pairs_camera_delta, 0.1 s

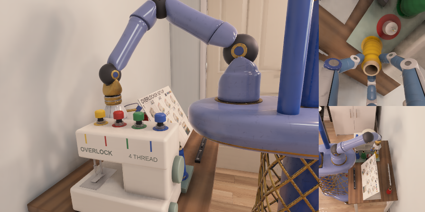R -154 135 729, 5 97 25, -17 26 -95, 32, tips 0 -24 146, 21 12 146, -21 11 146. Base. Camera 414, -4 -97 -23

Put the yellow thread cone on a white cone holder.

position x=+0 y=+6 z=+1 rotation rx=+0.0 ry=+0.0 rz=+0.1 grip=-15 thumb thumb_x=+0 thumb_y=+13 thumb_z=-5 index index_x=-15 index_y=-9 index_z=-8 middle middle_x=+15 middle_y=-10 middle_z=-7 | base forward=+0 left=+0 turn_left=+0.0
